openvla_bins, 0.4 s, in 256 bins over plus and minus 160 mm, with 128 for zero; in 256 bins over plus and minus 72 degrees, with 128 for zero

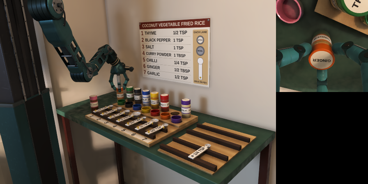R -110 -22 1494, 7 96 28, -82 21 -53, 40, tips 0 -28 153, 24 14 153, -26 15 152. Base. Camera 479, -7 -96 -28

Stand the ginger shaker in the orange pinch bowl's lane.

128 128 128 128 128 128 36 128 136 125 118 122 123 138 122 124 128 128 128
